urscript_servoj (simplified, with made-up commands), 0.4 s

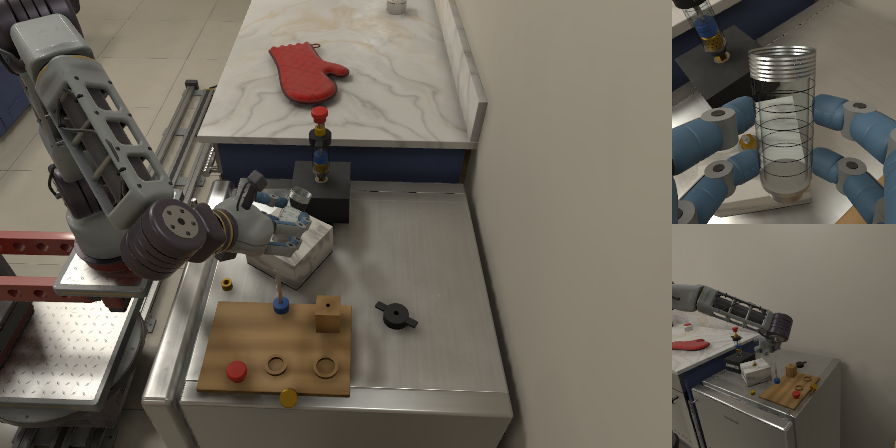R joints 50 17 100 54 88 -23, 770 -222 175, 47 70 -53, 78 -62 -12, 27, tips 18 -21 145, 18 22 146, -18 22 146, -18 -21 145. Torso joints 222. Base. Camera 872 -805 746, -3 71 -70, 100 4 0
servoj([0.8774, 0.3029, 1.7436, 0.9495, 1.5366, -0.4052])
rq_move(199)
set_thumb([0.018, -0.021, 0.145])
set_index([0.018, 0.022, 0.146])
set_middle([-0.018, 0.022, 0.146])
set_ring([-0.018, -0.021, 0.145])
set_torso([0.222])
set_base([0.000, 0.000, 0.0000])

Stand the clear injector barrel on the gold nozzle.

servoj([0.8999, 0.3734, 2.0519, 1.3011, 1.6861, -0.8955])
rq_move(229)
set_thumb([0.018, 0.005, 0.133])
set_index([0.018, -0.017, 0.125])
set_middle([-0.018, -0.018, 0.125])
set_ring([-0.018, 0.017, 0.125])
